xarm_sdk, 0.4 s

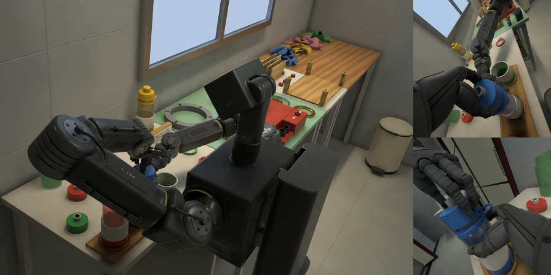R 347 -5 924, -63 71 -31, 75 67 0, 61, tips 13 4 105, 21 77 106, 5 77 105, -8 35 47, -18 35 43. L 343 1 991, 0 2 -100, -48 88 1, 55, tips 13 -6 105, 20 -73 106, 5 -73 105, -8 -33 50, -18 -33 46. Base. Camera -255 817 1736, 39 -77 -51, -85 -52 13
right.set_servo_cartesian([347.1, -4.9, 923.8, -179.8, -71.7, 131.6])
right.set_gripper_position(642)
right.move_thumb(12.8, 3.8, 104.7)
right.move_index(20.6, 77.3, 105.5)
right.move_middle(5.4, 77.2, 105.2)
right.move_ring(-8.2, 35.4, 46.8)
right.move_little(-18.4, 34.7, 43.0)
left.set_servo_cartesian([342.5, 1.4, 990.9, 179.3, 0.5, -151.6])
left.set_gripper_position(576)
left.move_thumb(12.9, -6.0, 105.0)
left.move_index(20.0, -73.2, 105.6)
left.move_middle(5.2, -73.3, 105.1)
left.move_ring(-7.8, -33.4, 50.5)
left.move_little(-17.5, -32.9, 45.6)
base.move(0.0, 0.0, 0.0)

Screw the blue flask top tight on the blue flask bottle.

right.set_servo_cartesian([347.8, -4.2, 923.5, -180.1, -71.8, 131.9])
right.set_gripper_position(488)
right.move_thumb(13.4, 35.8, 99.7)
right.move_index(19.3, 60.5, 105.5)
right.move_middle(5.2, 62.6, 103.5)
right.move_ring(-8.2, 35.5, 46.5)
right.move_little(-18.1, 34.8, 43.2)
left.set_servo_cartesian([343.3, 2.4, 989.9, 179.5, -0.1, -206.1])
left.set_gripper_position(417)
left.move_thumb(14.3, -36.4, 99.8)
left.move_index(18.8, -57.9, 104.5)
left.move_middle(5.2, -57.6, 102.3)
left.move_ring(-7.8, -33.4, 48.5)
left.move_little(-17.5, -33.9, 43.6)
base.move(-0.1, 0.0, 0.0)
